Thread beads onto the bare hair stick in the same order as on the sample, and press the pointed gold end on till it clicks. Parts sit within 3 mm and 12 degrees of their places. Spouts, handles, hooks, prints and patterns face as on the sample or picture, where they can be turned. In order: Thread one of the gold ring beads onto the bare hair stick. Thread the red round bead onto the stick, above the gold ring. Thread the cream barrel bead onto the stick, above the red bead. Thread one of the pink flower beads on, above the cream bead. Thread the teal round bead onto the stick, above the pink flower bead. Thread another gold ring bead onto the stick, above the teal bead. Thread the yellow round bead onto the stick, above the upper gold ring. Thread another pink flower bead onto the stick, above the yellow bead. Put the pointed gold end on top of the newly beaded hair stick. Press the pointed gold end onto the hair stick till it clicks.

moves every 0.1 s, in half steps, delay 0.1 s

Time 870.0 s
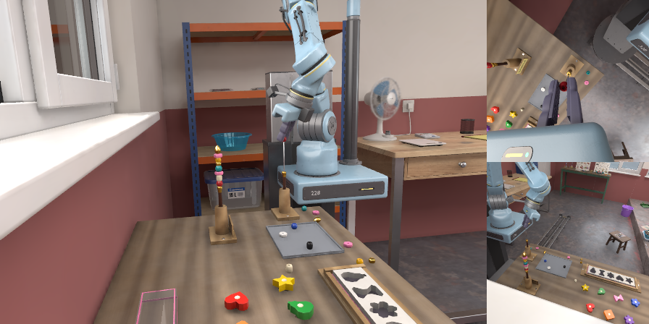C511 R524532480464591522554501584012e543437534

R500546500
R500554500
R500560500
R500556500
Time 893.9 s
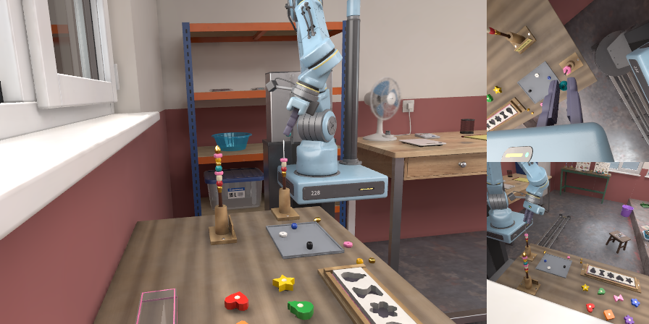C511 R526528479459590510523500597013e548434541

hold
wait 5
R491506504
R483510506
R486512504
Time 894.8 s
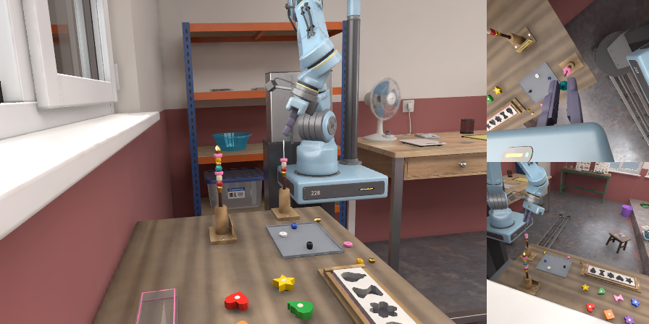C511 R526528480458590510523500597013e547434541

R495512502
R498512501
R499510498
hold
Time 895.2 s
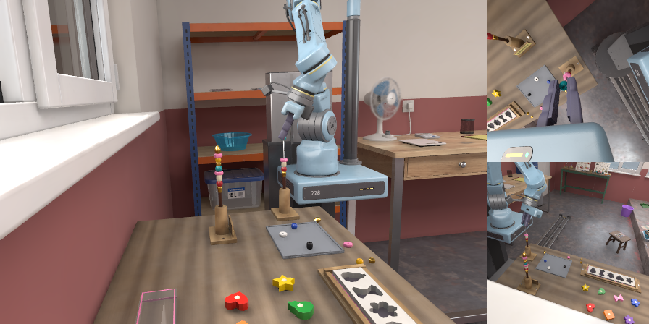C511 R524531480458590510523500597013e546434540

hold
hold
hold
R500512500
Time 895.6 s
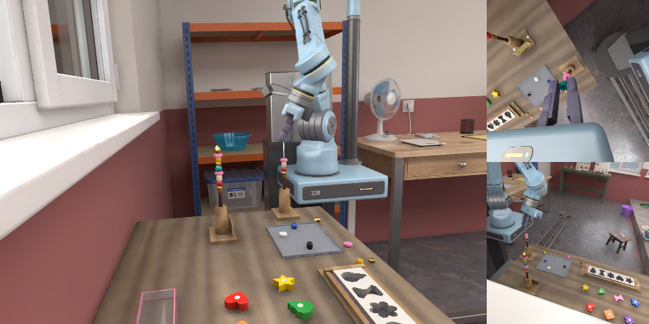C511 R524531480458590510523500597013e546435539

R501524502
R500538500
R500544500
R499538498
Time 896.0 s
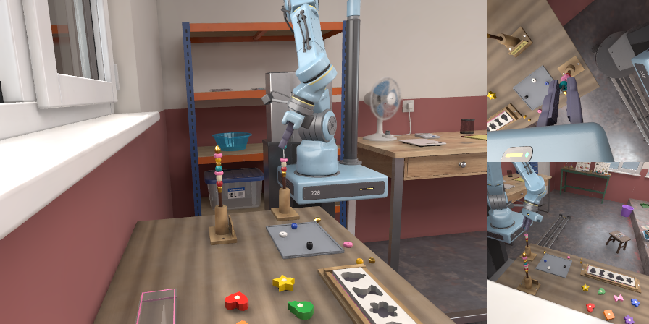C511 R524539480458590510523500597013e543437534

R502528499500498500511
R502514499
hold
hold
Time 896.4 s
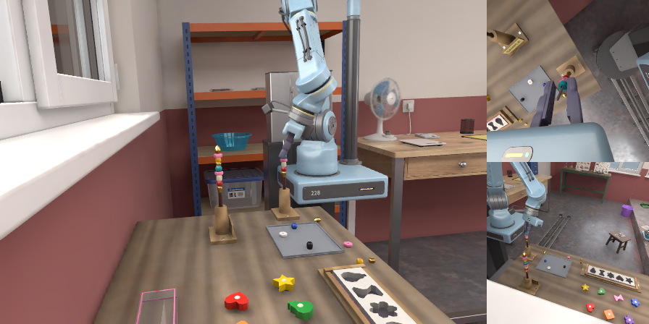C511 R524542480458590509522500598024e542438532

hold
hold
R513492501
R530482499
R551472486
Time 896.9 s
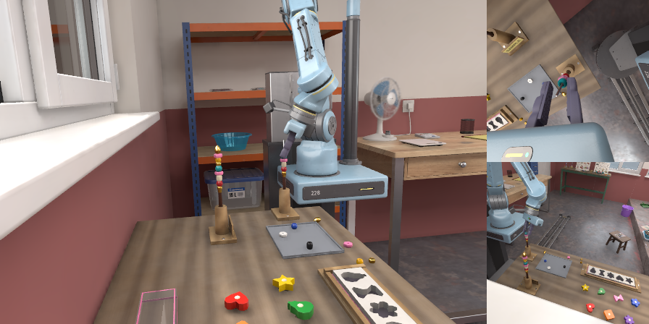C511 R526541480458590509522500598024e542437532

R565472468500498500500e512500492
R569484444500496500500
R565498426500496500500
R562510413500494500500
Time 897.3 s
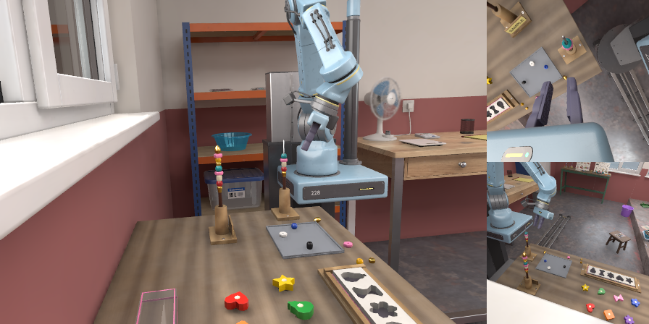C511 R541537469458590508520500598024e545439526

R556518411500492500500
R548526408499492498500
R543532406499492498500
R539536408500492500500
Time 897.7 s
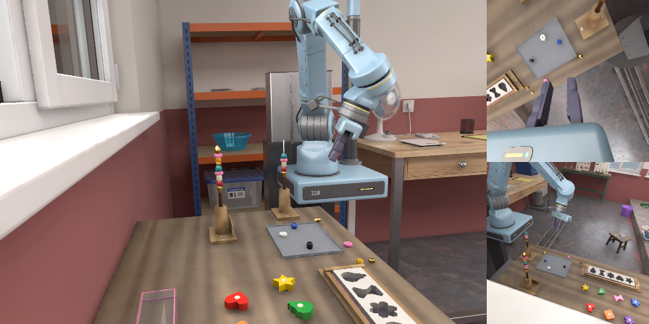C511 R551541452458591506515500599024e546447512

R536542409500492500500e510564421
R528550412500492500500
R522556413500492500500
R521564416498492501500
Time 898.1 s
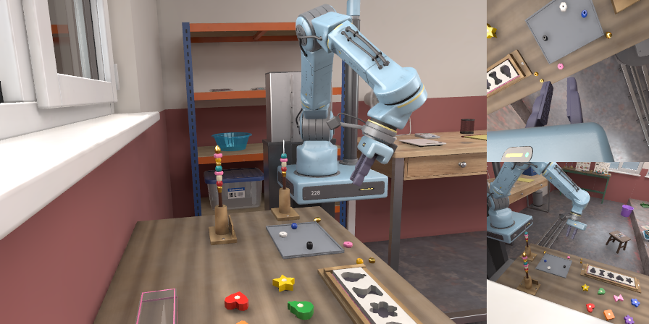C511 R559551432458591504509499600024e549460495

R516570420498492501500
R509574428500492500500
R505572438500492500500
R499560459
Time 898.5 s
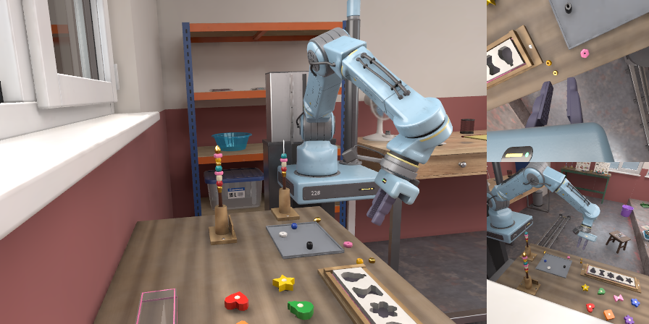C511 R562568414457590502503499600024e555482478

R496542477497496499500e494536481
R494520492
R497508497
R500502500
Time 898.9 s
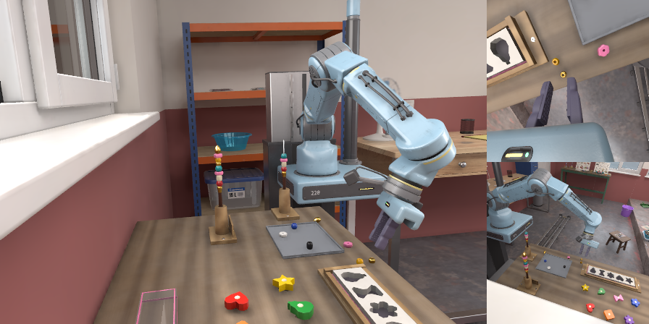C511 R562574411458591500501500600024e554487475

hold
hold
R500500500
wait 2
R497512499
R493522499
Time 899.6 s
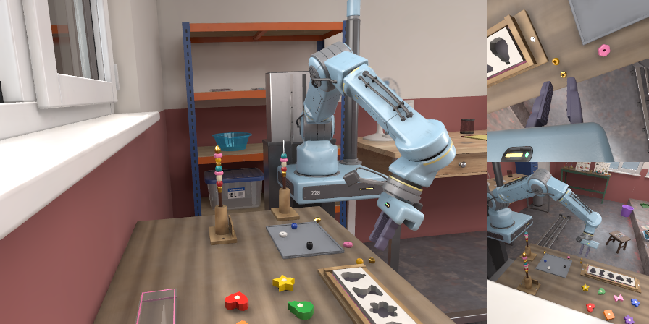C511 R562574411458591500501500600024e554487475

R489530496
R490532498
R491528500
R494520501
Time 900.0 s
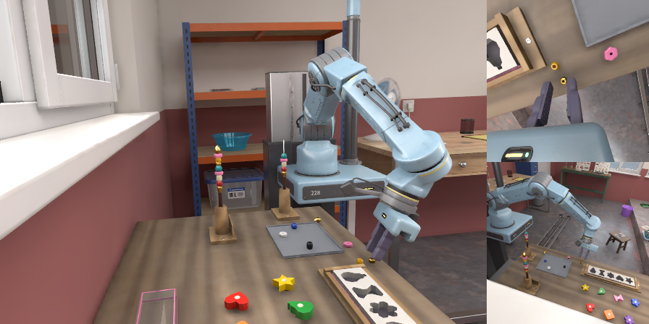C511 R560580410458591500501500600024e554490474

R497510499
hold
R500502500500500500490
R500500500500500500476
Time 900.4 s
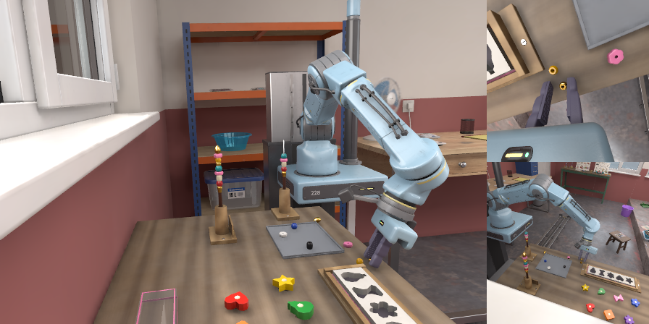C511 R559582410458591500501500600024e553492473

hold
hold
hold
hold
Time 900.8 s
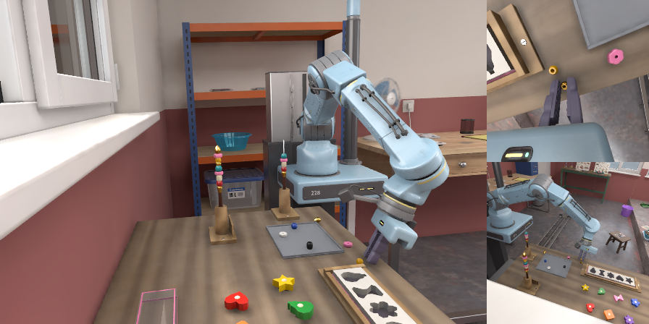C511 R559582410458591500501500600010e553492473

hold
hold
R502484505
R504464514
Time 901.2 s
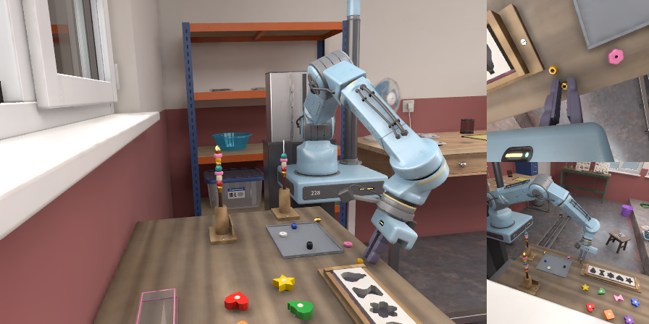C511 R559582410458591500501500600010e553492473

R500442533
R495428553500502500500e481426541
R489422569e476416553
R485424575e477416561
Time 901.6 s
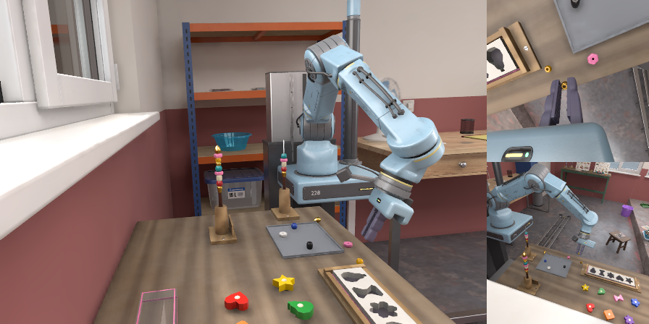C511 R559569419458591500502501600010e550476482

R483426578
R481430579502502499500
R479432580
R478434582
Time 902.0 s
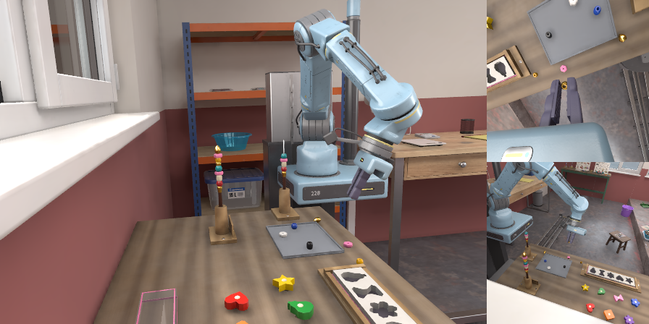C511 R555555434458591500502501600010e547462494

R475434586501502502500
R473438585
R467444583e495442590
R463446583502502499500e496448594
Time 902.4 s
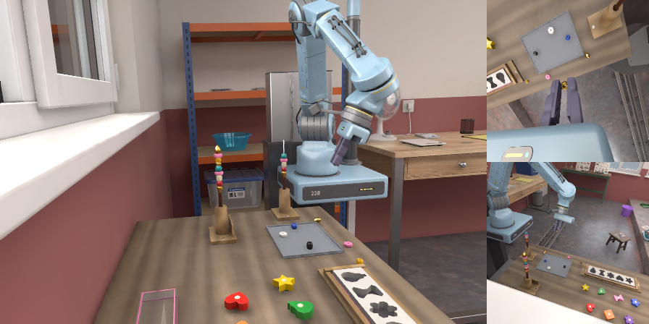C511 R550541452457590501503501600010e546447513

R454450582
R446456579
R434468572500502500500
R427482557
